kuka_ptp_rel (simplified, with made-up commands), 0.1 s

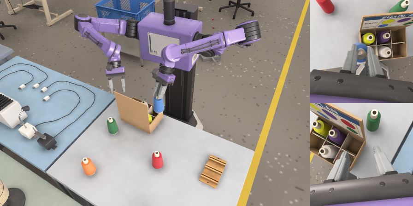R joints 116 54 74 127 65 72 23, 474 -98 182, 43 28 -86, 56 -83 1, 52. L joints 152 46 48 126 88 67 30, 463 136 234, 42 -14 -90, -34 -94 -1, 21. Torso joints 688. Base. Camera 1154 535 1007, -59 -36 -72, -47 88 -5

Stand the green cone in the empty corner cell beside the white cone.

R: PTP_REL {A1 -1.49, A2 -0.78, A3 -0.19, A4 -4.98, A5 3.94, A6 -1.28, A7 -8.57}
L: PTP_REL {A1 -1.26, A2 -1.21, A3 0.53, A4 0.80, A5 -0.74, A6 -1.46, A7 2.10}
L: GRIP(0.0)
